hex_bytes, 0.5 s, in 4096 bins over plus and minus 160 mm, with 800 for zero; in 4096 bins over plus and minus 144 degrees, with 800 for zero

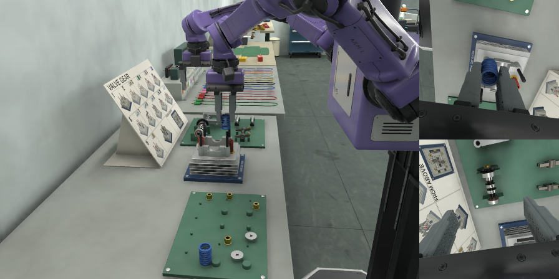R -48 307 1208, 0 100 0, 99 0 -14, 94. L 34 309 883, 0 100 -1, -99 0 14, 24. Base. Camera 496, -1 39 92, 100 3 0

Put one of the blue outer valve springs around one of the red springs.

8008008008008008000006007B49ED800800800C8B800800800
